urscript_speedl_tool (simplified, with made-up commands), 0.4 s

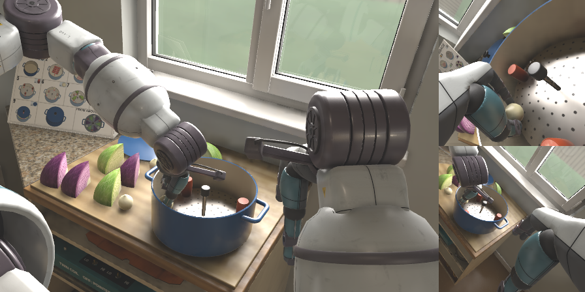R 143 377 462, 0 100 1, 11 -1 99, 119, tips 21 -14 152, 30 130 154, 6 130 154. L -86 587 769, -26 97 0, 2 0 -100, 19, tips 21 -30 153, 23 -83 155, 9 -54 84. Base. Camera 672, 4 48 88, 100 -9 0

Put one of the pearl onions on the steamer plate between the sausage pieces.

right: speedl(in_tool([0.000, 0.000, 0.000, 0.00, 0.00, 0.00]), a=5)
right: rq_move(0)
right: set_thumb([0.000, 0.000, 0.000])
right: set_index([0.000, 0.000, 0.000])
right: set_middle([0.000, 0.000, 0.000])
left: speedl(in_tool([0.007, -0.002, 0.024, 0.00, 0.00, 0.00]), a=5)
left: rq_move(214)
left: set_thumb([-0.002, 0.015, 0.002])
left: set_index([-0.002, -0.012, 0.000])
left: set_middle([0.000, 0.000, 0.002])
set_base([0.000, 0.000, 0.000])
